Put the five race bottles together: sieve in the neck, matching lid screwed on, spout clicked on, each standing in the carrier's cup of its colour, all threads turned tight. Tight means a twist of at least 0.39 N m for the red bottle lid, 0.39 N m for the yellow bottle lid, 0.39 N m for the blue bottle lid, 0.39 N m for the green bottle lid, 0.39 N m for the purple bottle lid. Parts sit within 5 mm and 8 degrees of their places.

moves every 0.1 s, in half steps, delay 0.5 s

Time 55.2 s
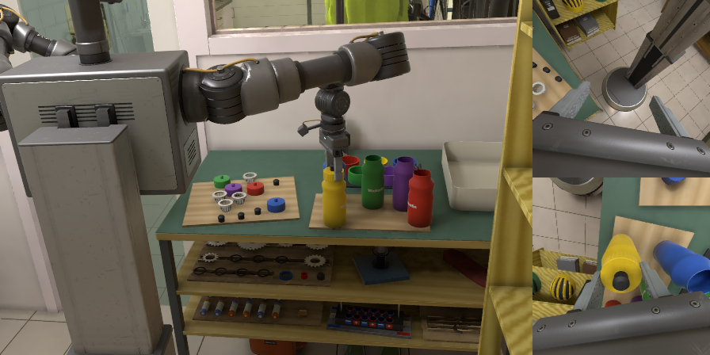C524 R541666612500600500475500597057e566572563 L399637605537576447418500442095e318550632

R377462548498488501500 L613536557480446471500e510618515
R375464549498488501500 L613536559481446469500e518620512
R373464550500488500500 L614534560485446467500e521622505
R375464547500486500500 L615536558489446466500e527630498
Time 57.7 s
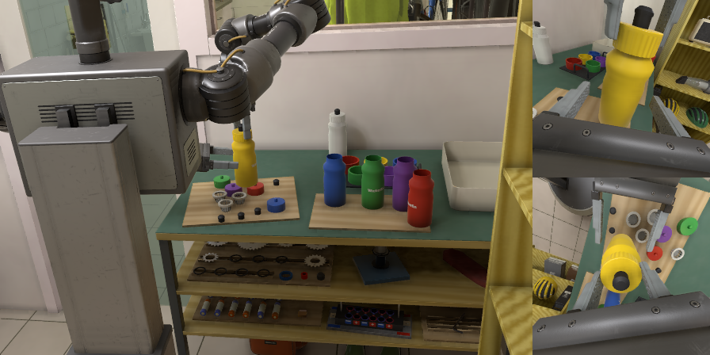C524 R476641638501600500454500589057e526550610 L475660638598517509509500400095e348624630

hold
hold
hold
hold
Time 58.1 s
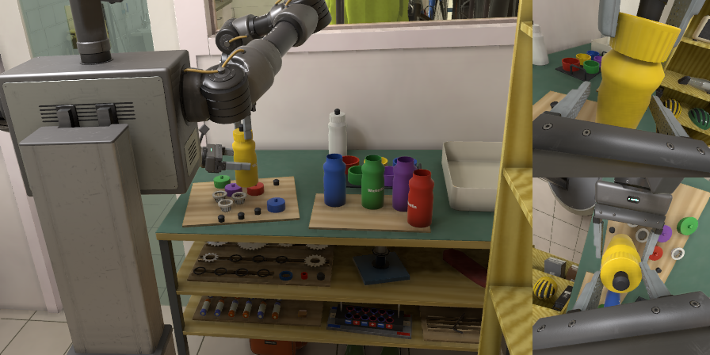C524 R476641638501600500454500589057e526550610 L480661638598518509509501400078e353625630

hold
R497498497498522501500
R499500496499550503500e499490496
R499500496499584503500e497488497
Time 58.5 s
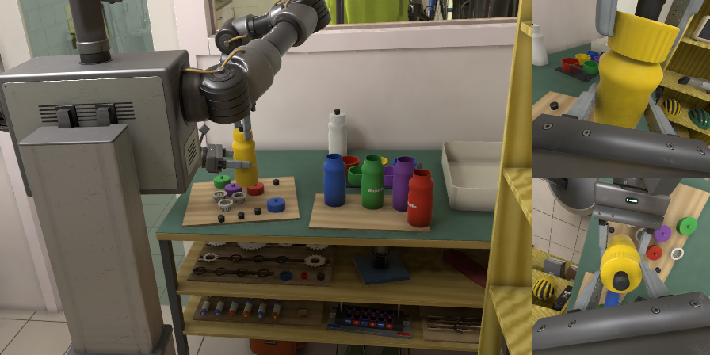C524 R477641638501600500454500589057e526550610 L480661638598518509509501400068e353625630

R499500496498606501500
R496500495498618501500 L500498500499498498500
R497500497498622501500e504510500 L499500503
R499500496498622501500
R499500496498622501500e499494498
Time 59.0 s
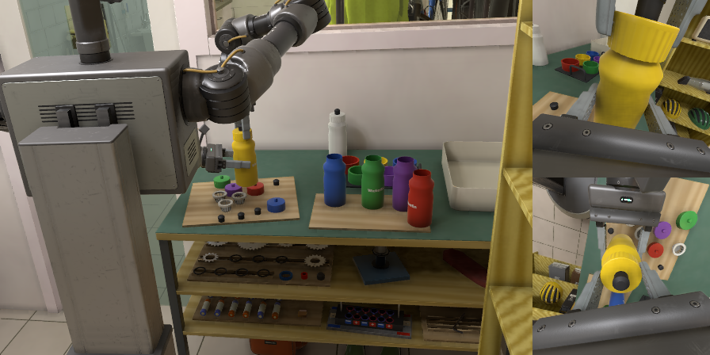C524 R476641638500600500472500596057e526549610 L480661638598518508508501400068e353625630

R499500496498622501500e497486497
R499500496498622501500
R499500496498624501500
R499500496498624501500
